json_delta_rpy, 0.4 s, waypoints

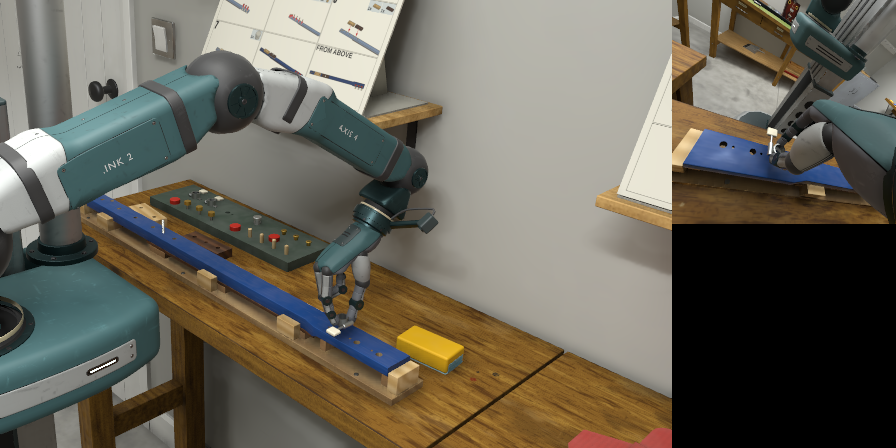R 133 510 952, 17 -7 -98, -32 -95 2, 5, tips 14 32 124, 16 60 125, 6 45 62. Base. Camera 846 -255 1547, -64 66 -39, 70 71 5

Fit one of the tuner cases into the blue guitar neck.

{"arm": {"position": {"x": -7.3, "y": -0.2, "z": -4.4}, "rotation": {"roll": -0.1, "pitch": -0.1, "yaw": 0.5}, "grip": 0.00, "thumb": {"thumb_x": 1.8, "thumb_y": 18.6, "thumb_z": -6.0}, "index": {"index_x": 3.0, "index_y": -17.7, "index_z": -6.6}, "middle": {"middle_x": 0.0, "middle_y": 0.0, "middle_z": -0.1}}, "base": {"forward": 0.2, "left": 0.0, "turn_left": 0.0}}
